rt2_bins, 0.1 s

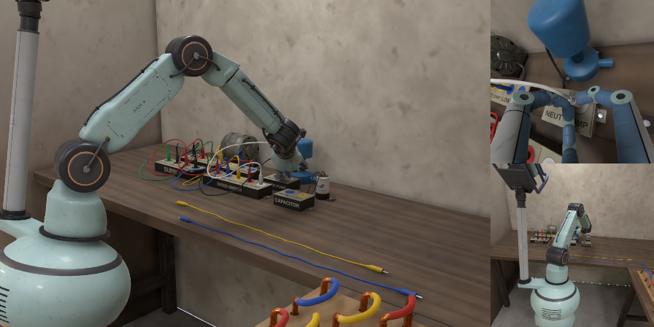R 632 -115 58, 65 41 -63, -18 -73 -66, 7, tips 0 -12 130, 13 6 132, -9 -2 131. Base. Camera -757 -1166 560, 72 64 -26, 66 -75 -1

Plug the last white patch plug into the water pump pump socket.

0 129 128 129 122 138 130 238 128 125 128 130 129 128 126 129 128 128 128 128
